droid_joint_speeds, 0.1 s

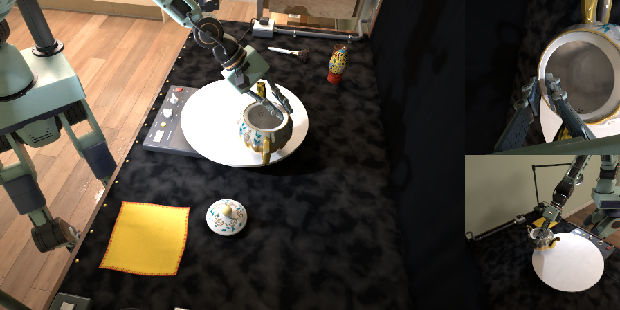R joints -57 42 -7 91 -16 4 84, 501 566 196, 48 49 -73, -9 -80 -59, 13. Torso joints 357. Camera 964 81 782, -53 37 -76, 57 82 1

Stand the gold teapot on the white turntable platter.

[-0.67, -0.11, -0.42, 0.34, 0.13, -0.25, 0.19, 1.00, 0.000]
